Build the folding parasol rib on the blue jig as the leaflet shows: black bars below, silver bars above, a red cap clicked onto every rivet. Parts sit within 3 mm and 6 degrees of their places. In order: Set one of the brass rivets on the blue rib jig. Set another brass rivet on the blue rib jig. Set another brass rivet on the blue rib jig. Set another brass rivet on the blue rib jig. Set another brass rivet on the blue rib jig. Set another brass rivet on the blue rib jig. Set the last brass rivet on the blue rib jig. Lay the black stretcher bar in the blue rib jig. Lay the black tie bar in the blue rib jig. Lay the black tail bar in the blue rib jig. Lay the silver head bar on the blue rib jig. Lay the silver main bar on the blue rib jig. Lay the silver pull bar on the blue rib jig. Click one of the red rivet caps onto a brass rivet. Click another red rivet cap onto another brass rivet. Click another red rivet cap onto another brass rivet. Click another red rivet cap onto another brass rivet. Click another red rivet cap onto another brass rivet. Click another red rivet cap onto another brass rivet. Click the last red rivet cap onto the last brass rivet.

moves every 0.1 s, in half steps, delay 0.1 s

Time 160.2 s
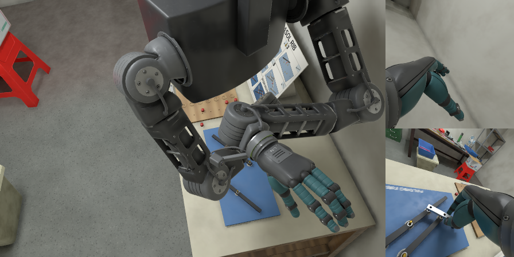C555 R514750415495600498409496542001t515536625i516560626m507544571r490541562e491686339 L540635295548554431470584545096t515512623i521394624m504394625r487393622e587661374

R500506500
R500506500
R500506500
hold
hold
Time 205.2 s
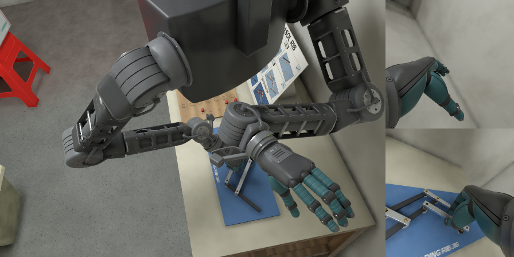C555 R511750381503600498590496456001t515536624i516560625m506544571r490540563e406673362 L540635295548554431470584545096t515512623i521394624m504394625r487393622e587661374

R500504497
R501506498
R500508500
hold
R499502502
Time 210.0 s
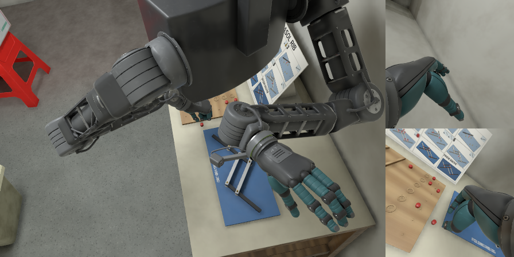C555 R483745433500600500599500516013t514527624i515566626m507544574r490540566e398665367 L540635295548554431470584545096t515512623i521394624m504394625r487393622e587661374

R498536506
R498528499
R500520497
R501514498
R500512500
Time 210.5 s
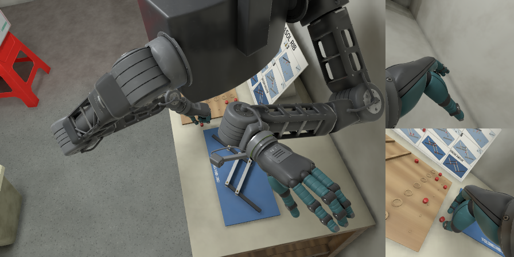C555 R482753434500600500598500518013t514527624i515566626m507544574r490540566e400668369 L540635295548554431470584545096t515512623i521394624m504394625r487393622e587661374

hold
R500502500
hold
hold
R500504503
R499510507
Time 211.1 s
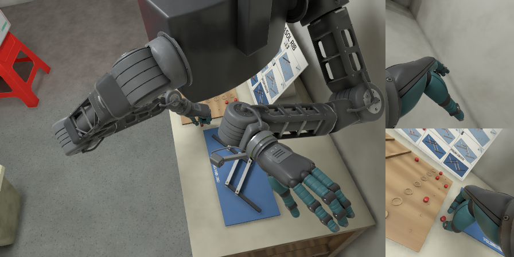C555 R482754434500600500598500517013t514527624i515566626m507544574r490540566e401668369 L540635295548554431470584545096t515512623i521394624m504394625r487393622e587661374

R500516506
R500518503
R500516500
R499510502
hold
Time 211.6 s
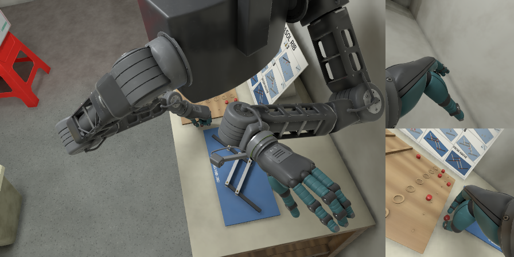C555 R482758435500600500598500517013t514527624i515566625m507544574r490540566e402670371 L540635295548554431470584545096t515512623i521394624m504394625r487393622e587661374

R500502500
Rt501505500i500495500
hold
Rt500505500i500494500
Rt500505500i501493500
Rt500504500i501493500
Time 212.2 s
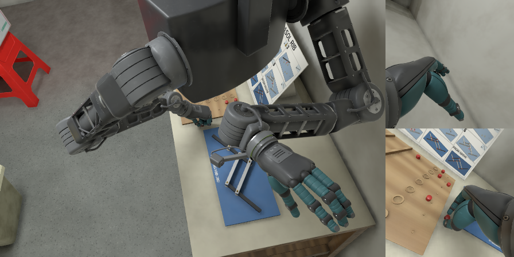C555 R483758435501600500598499517006t515532624i515562626m507544574r490540566e402670371 L540635295548554431470584545096t515512623i521394624m504394625r487393622e587661374

R496504499t500504500i501492499
Rt500501499i501495498
Rt501506498i502491497m500500498r500500498
R496502499i501492497m500500497r500500497
R497494500i501493498m500500497
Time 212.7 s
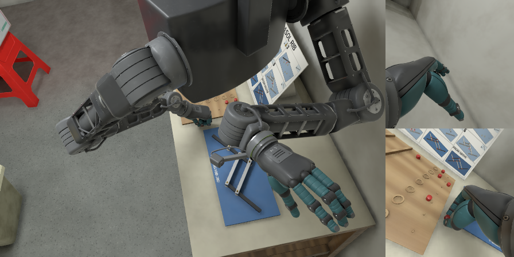C555 R482758435501600500598499517003t515534624i516558626m507544573r490540565e402670371 L540635295548554431470584545096t515512623i521394624m504394625r487393622e587661374

R498486499m500500497r500500497
R500474500m500500497r500500497
R500466500
R499464502m500500497r500501498
R500466500
